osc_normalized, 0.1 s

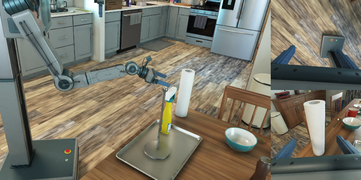R 790 -245 216, 94 -11 -32, -12 -99 0, 110. L 450 379 470, 0 0 -100, 0 -100 0, 110. Camera 379 -1378 728, 18 88 -44, 98 -17 6

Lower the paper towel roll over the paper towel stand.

[0.057, -0.015, -0.021, 0.000, 0.000, 0.000, -1.00, 0.000, 0.000, 0.000, 0.000, 0.000, 0.000, -1.00]
